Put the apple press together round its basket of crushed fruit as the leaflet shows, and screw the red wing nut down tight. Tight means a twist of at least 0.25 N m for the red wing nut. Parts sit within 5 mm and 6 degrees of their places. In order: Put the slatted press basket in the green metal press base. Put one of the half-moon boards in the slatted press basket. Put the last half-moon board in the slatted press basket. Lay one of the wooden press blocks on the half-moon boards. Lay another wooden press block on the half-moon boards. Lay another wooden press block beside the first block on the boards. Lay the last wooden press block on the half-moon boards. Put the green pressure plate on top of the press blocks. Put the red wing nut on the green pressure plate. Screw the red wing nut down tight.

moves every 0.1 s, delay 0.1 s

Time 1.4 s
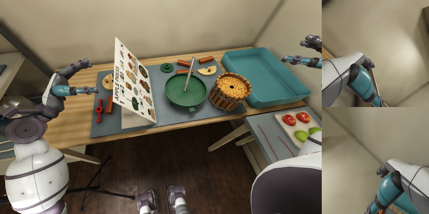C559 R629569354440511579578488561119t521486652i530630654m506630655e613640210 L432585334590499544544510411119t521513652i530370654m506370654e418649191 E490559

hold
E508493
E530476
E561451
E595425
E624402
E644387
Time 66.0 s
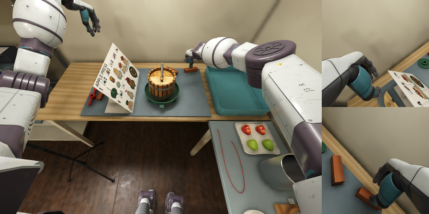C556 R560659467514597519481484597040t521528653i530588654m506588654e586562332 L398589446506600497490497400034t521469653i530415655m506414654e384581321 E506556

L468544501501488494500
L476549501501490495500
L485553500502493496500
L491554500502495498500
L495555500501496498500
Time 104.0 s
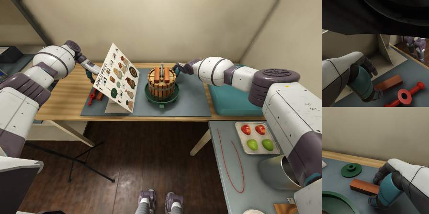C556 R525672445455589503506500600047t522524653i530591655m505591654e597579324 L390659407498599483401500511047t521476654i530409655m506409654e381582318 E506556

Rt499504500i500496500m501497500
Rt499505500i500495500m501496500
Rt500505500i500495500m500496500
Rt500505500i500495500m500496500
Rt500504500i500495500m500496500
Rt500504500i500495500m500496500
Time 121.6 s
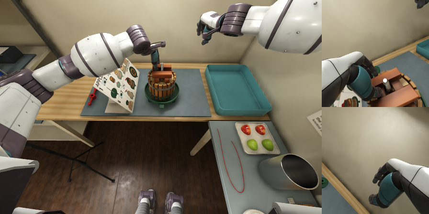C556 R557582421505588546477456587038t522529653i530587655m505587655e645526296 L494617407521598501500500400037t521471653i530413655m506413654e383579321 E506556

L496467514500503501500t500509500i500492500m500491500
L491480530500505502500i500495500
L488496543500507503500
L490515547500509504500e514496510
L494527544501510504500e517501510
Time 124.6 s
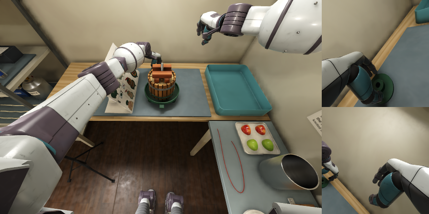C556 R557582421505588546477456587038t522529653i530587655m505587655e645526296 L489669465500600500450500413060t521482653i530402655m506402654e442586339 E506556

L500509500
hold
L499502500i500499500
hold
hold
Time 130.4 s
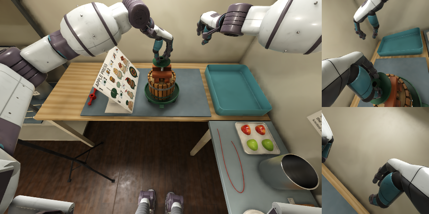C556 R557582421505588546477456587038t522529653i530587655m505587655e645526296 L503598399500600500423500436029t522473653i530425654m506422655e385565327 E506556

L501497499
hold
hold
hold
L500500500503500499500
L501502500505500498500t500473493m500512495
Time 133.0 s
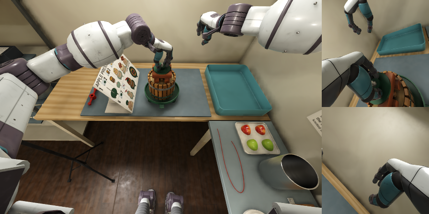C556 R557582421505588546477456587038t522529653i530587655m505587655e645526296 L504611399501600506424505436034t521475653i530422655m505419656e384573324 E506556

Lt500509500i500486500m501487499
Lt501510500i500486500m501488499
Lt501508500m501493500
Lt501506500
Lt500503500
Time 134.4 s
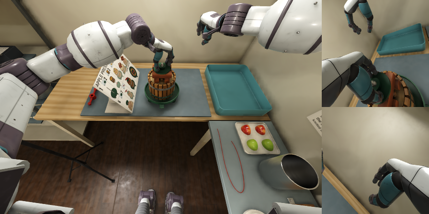C556 R557582421505588546477456587038t522529653i530587655m505587655e645526296 L504611399501600505424505436057t521483653i530406654m506405655e384573324 E506556

hold
hold
Lt500499500e500505498
Le505519496
L501500500e509531494
Lt500501500e512535493
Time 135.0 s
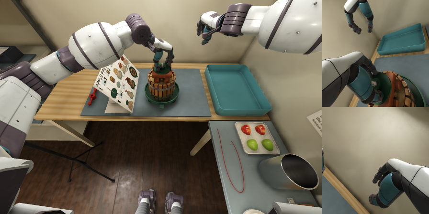C556 R557582422505588546477456587038t522529653i530587655m505587655e645526296 L504611399502600505424505436055t521481653i530406654m506405655e385576324 E506556

Le514535492
Le516535492
Le518535492
Lt500499500e521535492
L501500500501500500500e523534491
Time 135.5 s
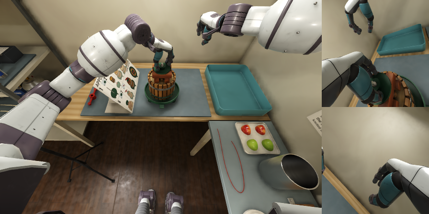C556 R557582421505588546477456587038t522529653i530587655m505587655e645526296 L504611399502600505424505436056t521482653i530406654m506405655e393594320 E506556

Le525533491
L501499500t500499500e528531491
Lt500499500e531530492
L501499501t500499500e533529491
Lt500498500e527523493
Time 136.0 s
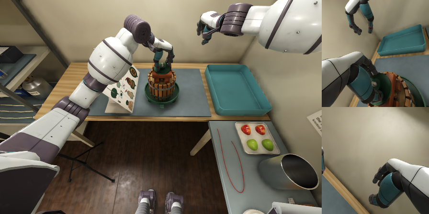C556 R557582421505588547477456587038t522529653i530587655m505587655e645526296 L504611399503600506424506436055t521481653i530406654m506405655e406611316 E506556

Lt500498500
Lt500498500
hold
hold
hold
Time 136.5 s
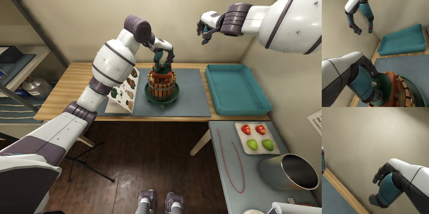C556 R557582421505588547477456587038t522529653i530587655m505587655e645526296 L504611399502600506424505436053t521479653i530406654m506405655e413616314 E506556

L500488500t500502500i500497500m500497500
L497475500500499500500
L484468500498495500500
L469473499496490499500
L455486500495485498500t500501500
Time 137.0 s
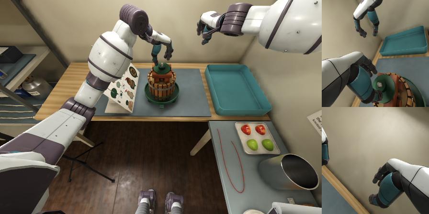C556 R557582421505588546477456587038t522529653i530587655m505587655e645526296 L500601399502600504427504432057t521480653i530403654m506402655e412613316 E506556

L447499500494482498500
L444507499493482498500
L444506499494482497500e473506479
L444503499495482498500e474505479
L444501499496482498500
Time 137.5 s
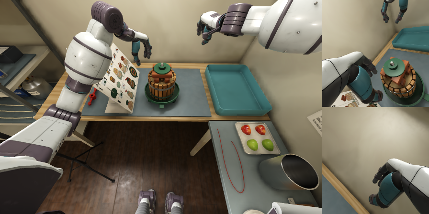C556 R557582421505588547477456587038t522529653i530587655m505587655e645526296 L473601398507600495451499413058t521481653i530403654m506402655e399614309 E506556

L444498499497483499500
L443497498497484499500
L444495498498485499500
L444495498498485499500
L444495498498485499500
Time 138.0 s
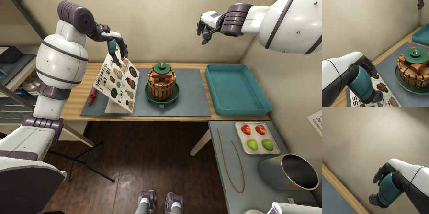C556 R557582421505588547477456587038t522529653i530587655m505587655e645526296 L443599396513599493479496402058t521481653i530403654m506402655e385613298 E506556

L444496498498484499500
L445502497498482499500
L445508497498480498500
L447516497499478498500e488508474
L449523498499477498500
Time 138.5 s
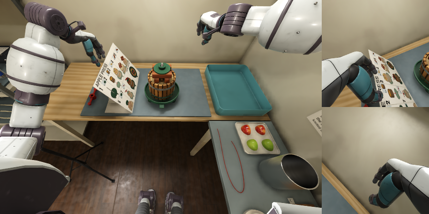C556 R557582421505588547477456587038t522529653i530587655m505587655e645526296 L414600395519598495511493401058t521481653i530403654m506402655e373612287 E506556

L455532498500475497500
L460538498500474497500
L466545498501474497500
L470548498502474497500
L474551498502475498500
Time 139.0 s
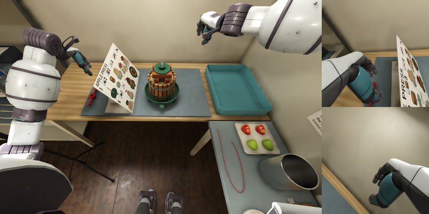C556 R557582421505588547477456587038t522529653i530587655m505587655e645526296 L393619394526596506553491416058t521481653i530403654m506402655e372621272 E506556

L476551498502475498500
L478551498502474498500
L478552498503474498500
L479551498503475499500
L480547498503477499500
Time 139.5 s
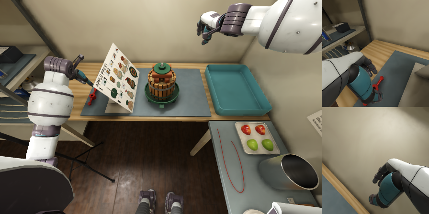C556 R557582421505588546477456587038t522529653i530587655m505587655e645526296 L379645393525594521584489448058t521481653i530403654m506402655e382634261 E506556

L484538499503481500500
L489528499502487500500e513509496
L496515500501493500500
hold
L501501501
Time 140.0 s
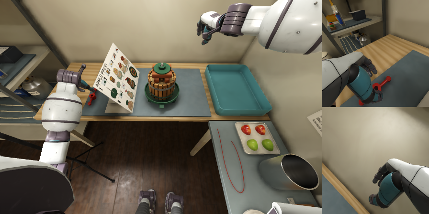C556 R557582421505588546477456587038t522529653i530587655m505587655e645526296 L373659393521593530595489470058t521481653i530403654m506402655e391640257 E506556

hold
L500502500
L500511499500499500500
L499521498500498500500
L500526498
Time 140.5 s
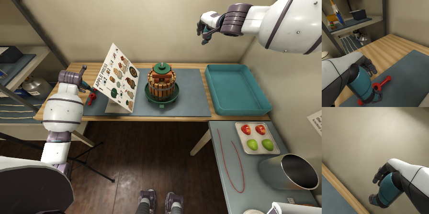C556 R557582421505588546477456587038t522529653i530587655m505587655e645526296 L373662392520593530595489470058t521481653i530403654m506402655e392641257 E506556

L500524499
L500521500
L500517500
L500510500
hold
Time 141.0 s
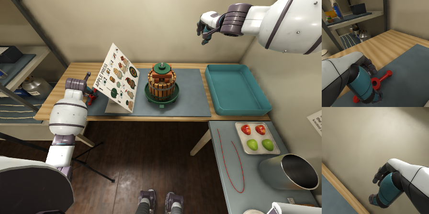C556 R557582421505588546477456587038t522529653i530587655m505587655e645526296 L373673392520593530595489471058t521481653i530403654m506402655e395643254 E506556

hold
hold
Lt500496500i500503500m500504500
Lt500495500i500505500m500505500
Lt500495500m500505500
Lt500496500i500505500m500505500
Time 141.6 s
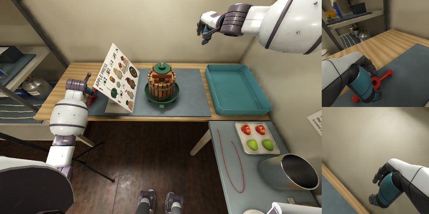C556 R557582421505588546477456587038t522529653i530587655m505587655e645526296 L373673392520593530595489471051t521478653i530406655m506406655e395644254 E506556

Lt500496500i500505500m500505500
Lt500496500i500505500m500505500
Lt500496500i500505500m500505500
Lt500496500i500505500m500505500
Lt500501500i500505500m500505500
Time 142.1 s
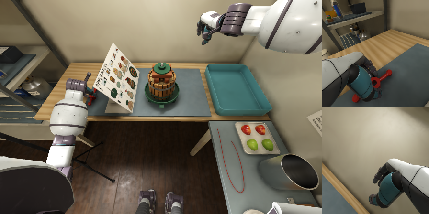C556 R557582421505588546477456587038t522529653i530587655m505587655e645526296 L373673392520593530595489471039t521473653i530414655m506414655e395644254 E506556

Li500505500m500505500
Li500505500m500501500
Li500505500
Li500505500m500499499
Lt500493499i500502499m500503499
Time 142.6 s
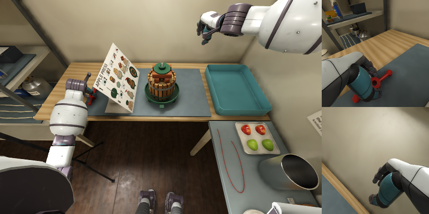C556 R557582421505588546477456587038t522529653i530587655m505587655e645526296 L372673392520593530595489471036t521475653i530420655m506416655e395643254 E506556

Lt501485497i499507497m500506498
Lt502478495i499512496m500509498
L501493500t502482496i499511497m500507498e496497501
L501480500t502480495i500513496m500508497e493496503
L504465500500501500500t502479495i500513496m501509497e492494507
L509454500500503500500t501478494i500514495m501510496e492493510
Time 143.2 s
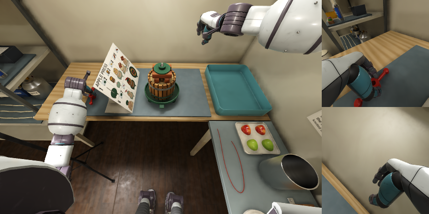C556 R557582421505588546477456587038t522529653i530587655m505587655e645526296 L373668392520593530595489471028t522469652i530423654m505418654e394643254 E506556

L515446501500505500500e491491513
L518445500499506500500e491490516
L520446501499506500500e492490519
L521446501499506500500e493489521
L521446501500506500500e493487523
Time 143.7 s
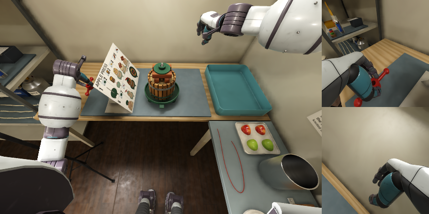C556 R557582421505588546477456587038t522529653i530587655m505587655e645526296 L382642392522593529592490463027t521469652i530424654m506418654e390639261 E506556

L521446501500507500500
L520446501499507500500
L521445502499507499500
L522446502500507499500
L524448502500507500500e498481532
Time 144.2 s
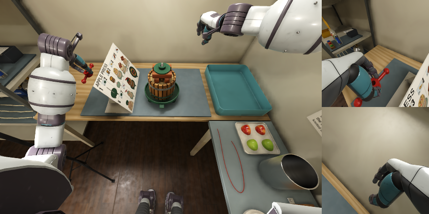C556 R557582421505588546477456587038t522529653i530587655m505587655e645526296 L393615393525593526587490452027t521469652i530424654m506418654e387632274 E506556

L529450501500507500500e500481533
L534453501499507500500
L540460502499508500500
L545465503500508499500e499477529
L550474503500508499500e484469522
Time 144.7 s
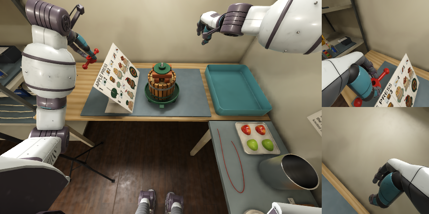C556 R557582421505588546477456587038t522529653i530587655m505587655e645526296 L411592394528594522581490442027t521469652i530424654m506418654e389623291 E506556

L551481502500507500500e481467520
L553489502499507499500e492474521
L555494502499507499500i499512496m500511496e503482521
L557496503500507499500e511488522
L558498503500507499500e517491522
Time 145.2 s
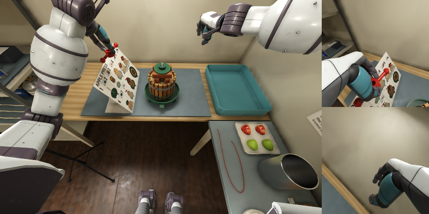C556 R557582422505588546477456587038t522529653i530587655m505587655e645526296 L438585396529594518573490432027t521468652i530423654m506418654e385609302 E506556

L557500503500507499500e521494522
L556500503500507499500e523494521
L556503502500507499500e515487520
L556505502500507499500e505477521
L554508502500506499500e502473521
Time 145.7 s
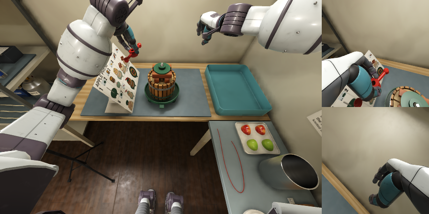C556 R557582421505588546477456587038t522529653i530587655m505587655e645526296 L468586397532594515564490424027t521468652i529423654m506418654e394604314 E506556

L553512502500506499500e513485518
L552513502500506499500e526499514
L552514502500507499500e532506512
L544514502500506499500e527507509
L531513501
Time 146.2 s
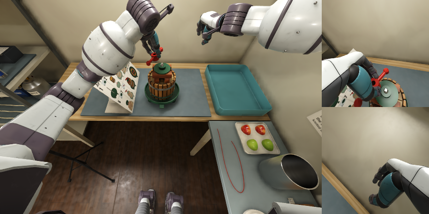C556 R557582421505588546477456587038t522529653i530587655m505587655e645526296 L496593399534594511555490417027t521468652i529423654m506418654e404598323 E506556

L516509500500502499500
L505503500
hold
hold
hold
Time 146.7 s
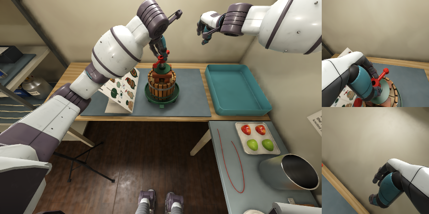C556 R557582421505588546477456587038t522529653i530587655m505587655e645526296 L502596399534593510553489416027t521468652i529423654m505418654e409600324 E506556

L502500500502500503500
L502501501503500505500
L502501501503500506500
L502501501503500506500
L502501500503500507500t501479495i500512496m501512495
